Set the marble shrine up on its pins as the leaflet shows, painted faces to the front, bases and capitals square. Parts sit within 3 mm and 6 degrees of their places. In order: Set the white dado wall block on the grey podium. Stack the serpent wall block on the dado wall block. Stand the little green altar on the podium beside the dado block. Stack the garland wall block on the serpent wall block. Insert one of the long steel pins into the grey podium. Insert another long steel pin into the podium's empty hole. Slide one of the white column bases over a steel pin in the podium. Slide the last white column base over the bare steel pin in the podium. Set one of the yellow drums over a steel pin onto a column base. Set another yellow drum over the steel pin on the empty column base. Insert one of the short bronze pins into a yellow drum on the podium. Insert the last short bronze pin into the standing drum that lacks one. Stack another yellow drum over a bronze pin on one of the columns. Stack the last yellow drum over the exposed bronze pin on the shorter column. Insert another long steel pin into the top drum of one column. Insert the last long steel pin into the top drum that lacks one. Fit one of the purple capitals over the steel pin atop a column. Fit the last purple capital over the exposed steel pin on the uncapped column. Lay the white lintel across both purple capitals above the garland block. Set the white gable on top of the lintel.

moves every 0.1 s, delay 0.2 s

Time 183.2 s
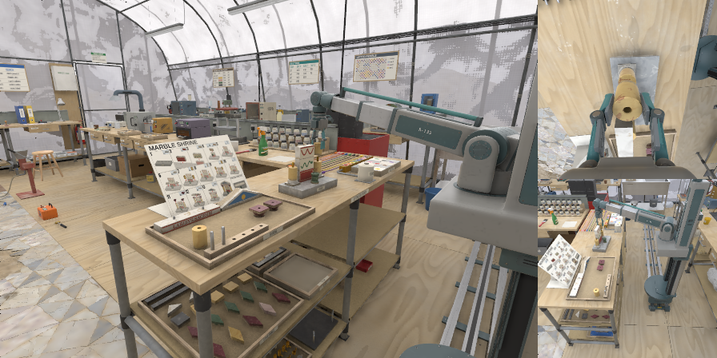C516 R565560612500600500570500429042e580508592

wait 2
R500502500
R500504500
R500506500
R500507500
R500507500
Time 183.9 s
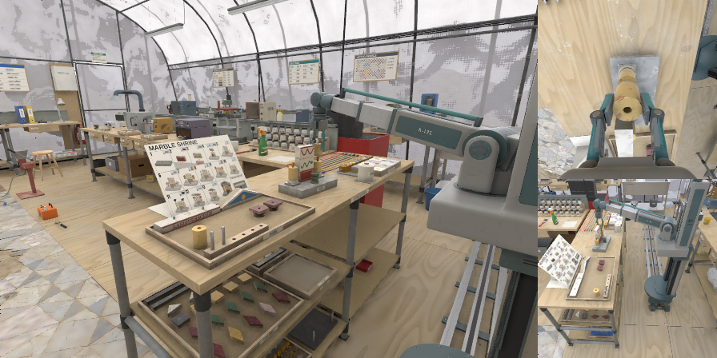C516 R565561612500600500570500429042e580509592

R500507499
R500507499
R500507499
R500507500
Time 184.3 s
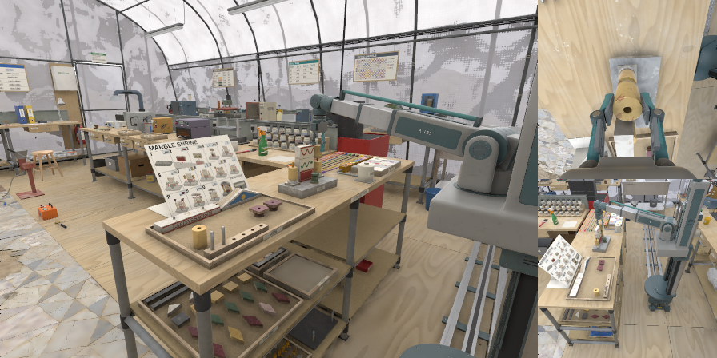C516 R565564612500600500570500429042e580511592

R500507500
R500507500
R500507500
R500506500
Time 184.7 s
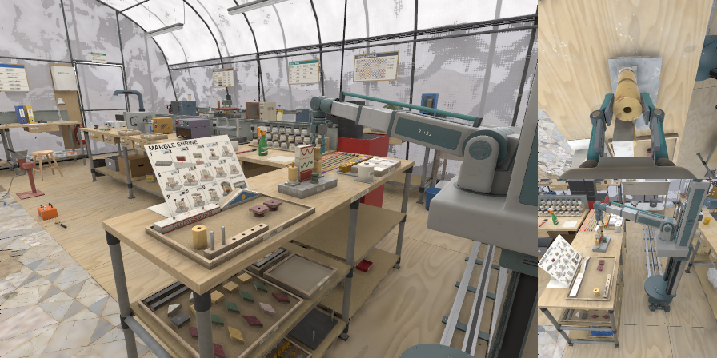C516 R565566612500600500570500429042e580513592

R500505500
R500504500500500500510
hold
hold
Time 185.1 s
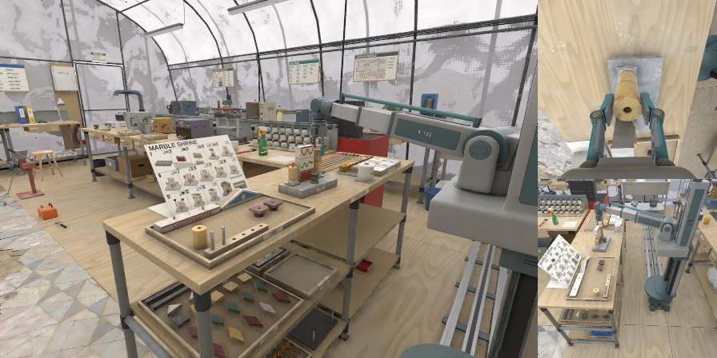C516 R565568612500600500570500429042e580515592

hold
hold
hold
hold
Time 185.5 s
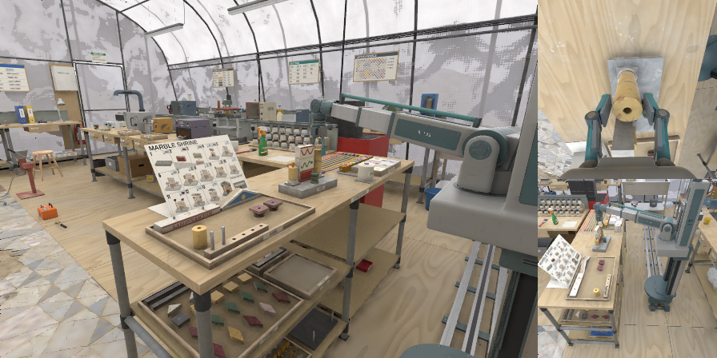C516 R565569612500600500570500429052e580515592

hold
R500492500
R500482500
R500471500
R499463498
R495454492500502500500
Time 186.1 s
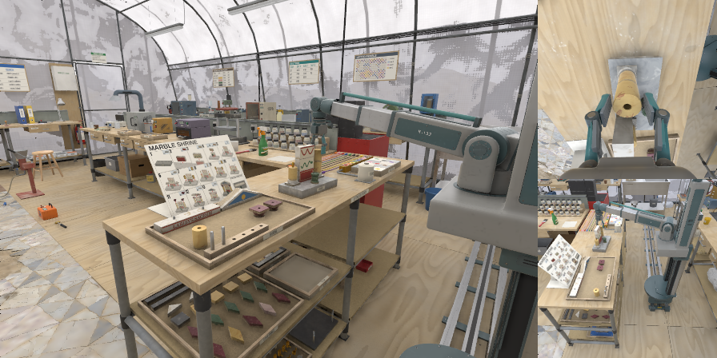C516 R565565612500600500570500429052e580513592

R489448484500505500504
R480452471500509500500
R472462459500513500500
R466477449500518500500
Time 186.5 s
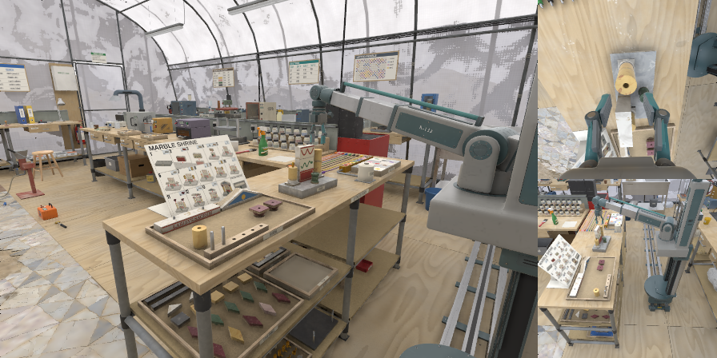C516 R563551609500600500568500427052e579502590

R463489444500522500500
R463499443500525500500
R463506444499526500500
R463509445499527500500
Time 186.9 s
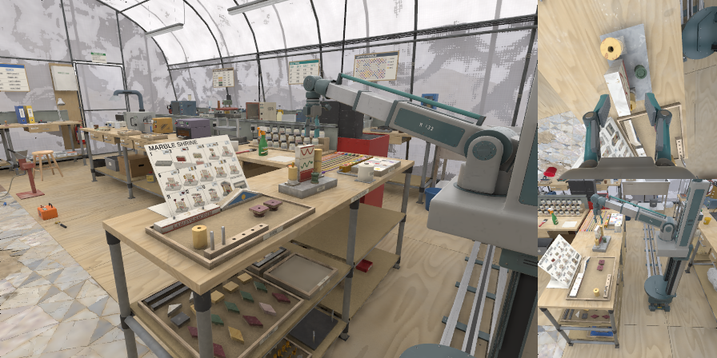C516 R553543593500600501553500415056e571494578

R463511446499527500500
R464512446500527501500
R464513446500527501500
R464513445500527501500
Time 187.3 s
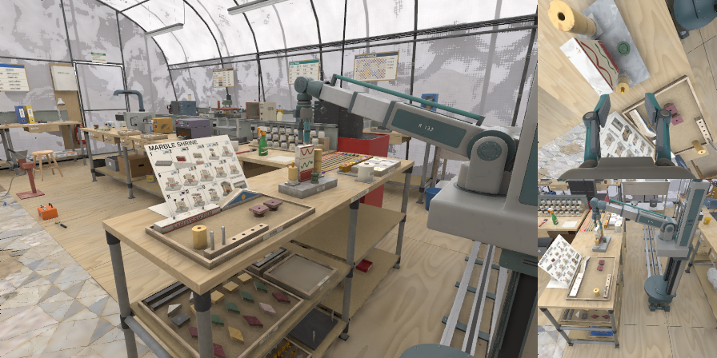C516 R540547574501600500522500402056e558497558

R464512445499527500500
R464512446499526500500
R464512446500526500500
R464512446500526501500
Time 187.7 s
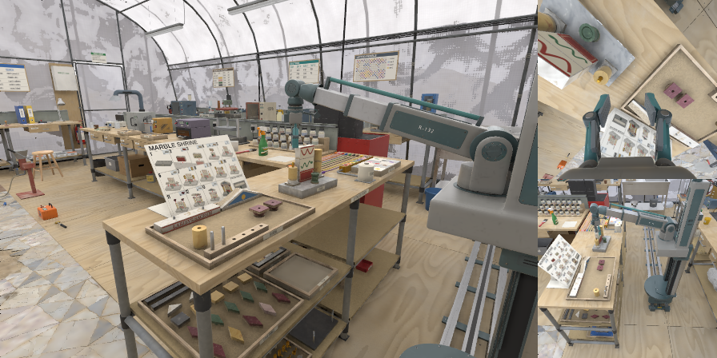C516 R530550558500600500496500400056e552499547

R463512446500527501500
R464512446499527501500
R464512446499527500500
R464512446499527500500
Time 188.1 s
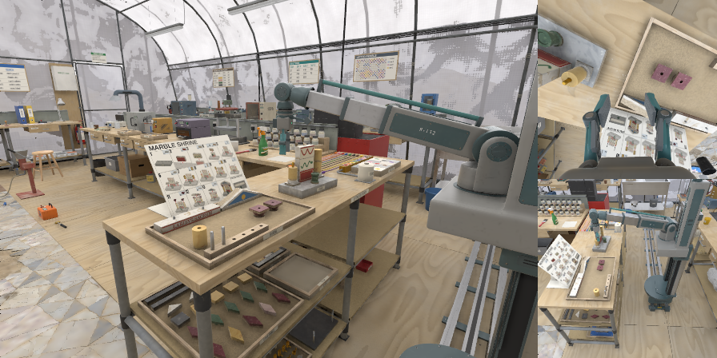C516 R519554541500600501468501405056e542503532

R463512446500527500500
R463513446500527500500
R464513446500527500500
R464512446500527501500
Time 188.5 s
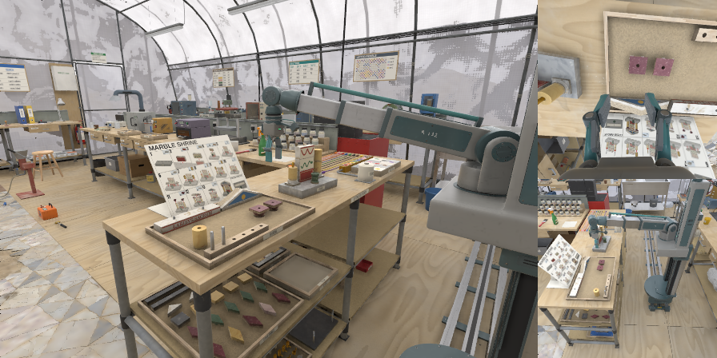C516 R507558524500600500442500419056e532506518

R464512446499526501500
R464512445499526501500
R464513445499526500500
R464512445500527500500
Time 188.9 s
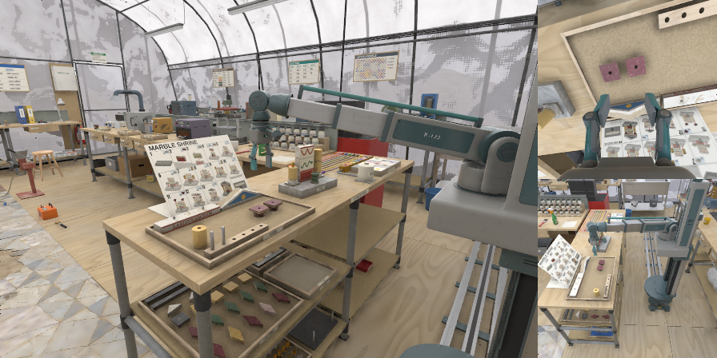C516 R496562507500600500421500439056e521509503

R463512446500527500500
R463512446500527500500
R463512446500527500500
R464512445499527501500
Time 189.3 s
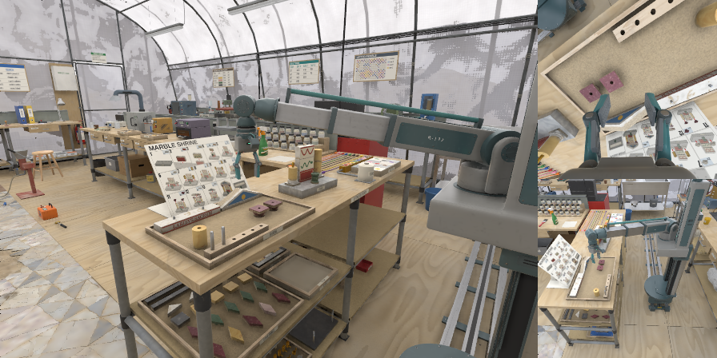C516 R485566489500600501406500465056e510512488

R464512445499526501500
R462513443499525501500
R460515441500523500500
R459516439500520500500
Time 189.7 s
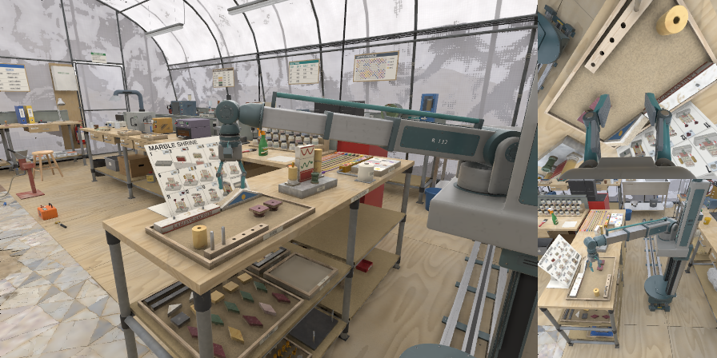C516 R472570470500600500400500497056e496516469

R460517439500515500500
R465518447500510500500
R471518456
R481519471
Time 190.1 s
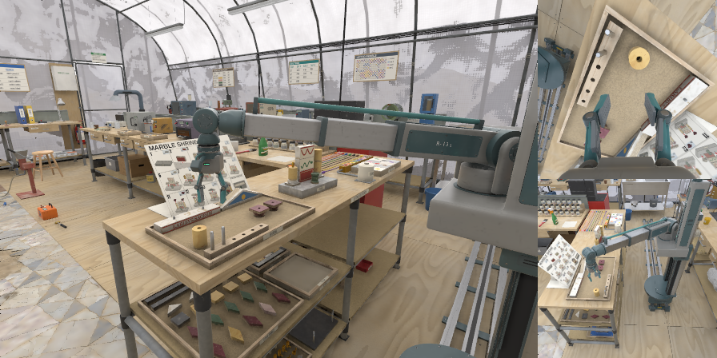C516 R460575453500600500401500514056e487520456

R489518484
R495515493
R498512497
R499508499
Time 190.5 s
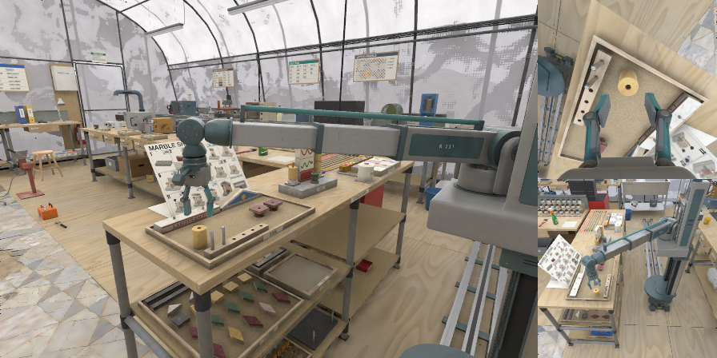C516 R454581443500600501402500517056e479525446

hold
hold
hold
hold
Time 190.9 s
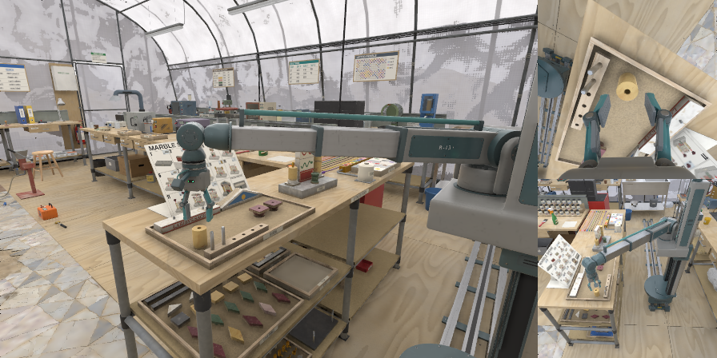C516 R454583443500600500401500517056e479528445

R500507500
R500515500
R500526500
R500533500
R500532500
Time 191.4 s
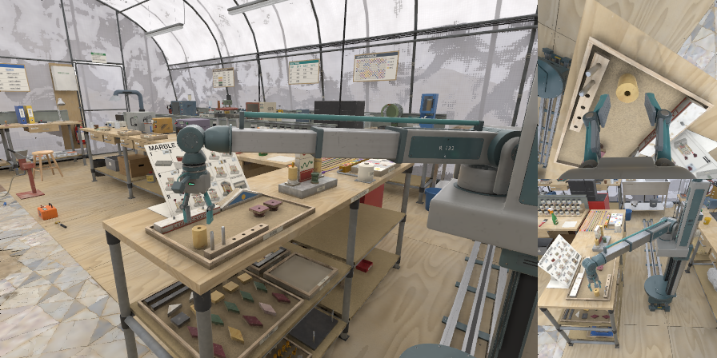C516 R454586443500600500401500517056e479529445

R500526500
R500515500
hold
hold
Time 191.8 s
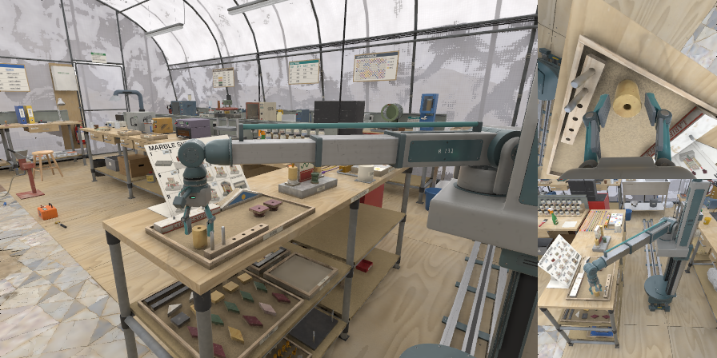C516 R454596443500600500401500517056e479539445

R500501500500500500475
hold
hold
hold
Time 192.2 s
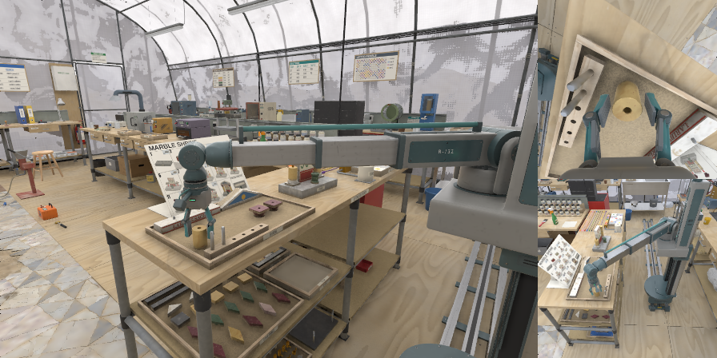C516 R454596443500600500401500517053e479539445

hold
hold
hold
hold
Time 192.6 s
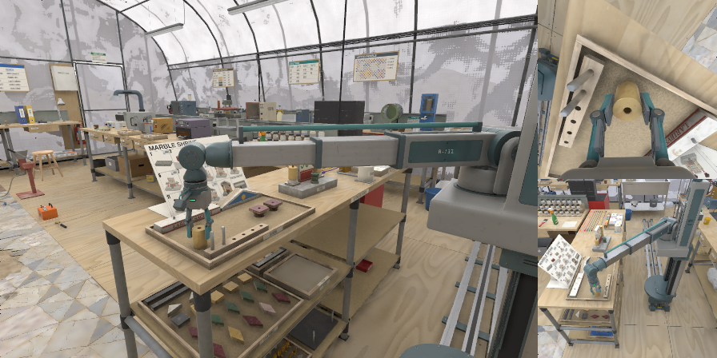C516 R454596443500600500401500517042e479539445

R501494501
R502488503
R507482511
R513480522500501500500
R521479536500502500500
R528478547500504500500
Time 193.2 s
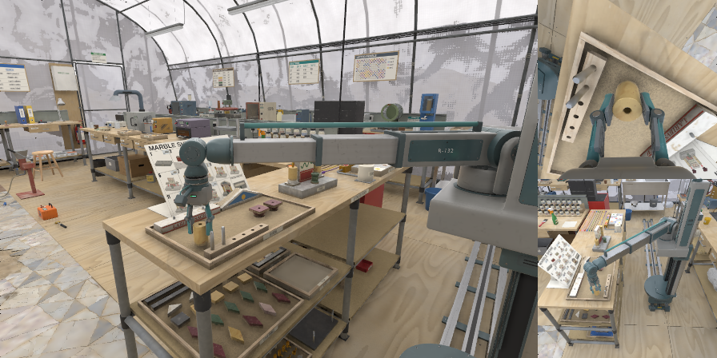C516 R455593445500600500401500517042e479537446

R533478555500506500500
R535480559500507500500
R535481561500508500500
R536482561500509500500
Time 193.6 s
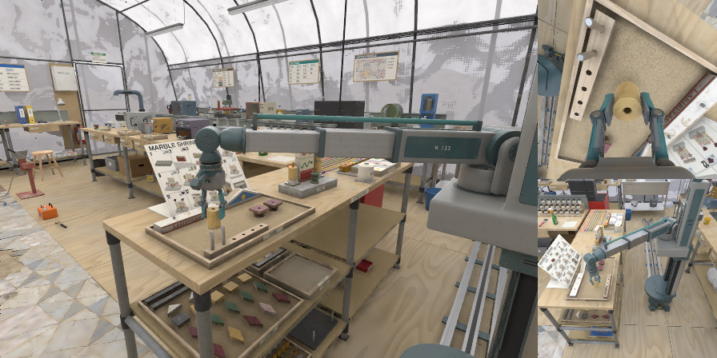C516 R463586459500600500402500522042e487531458

R536482561500510500500
R536482561500510500500
R536482561501510500500
R536482561501509500500
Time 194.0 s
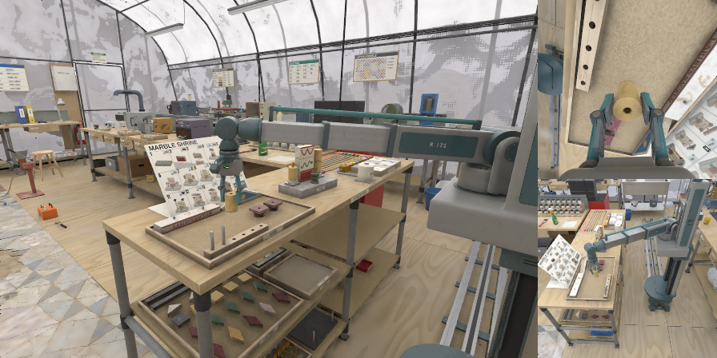C516 R475581479500600500405500531042e498526475

R536482561501509500500
R536483561500509500500
R536483561500510500500
R536482561500510500500
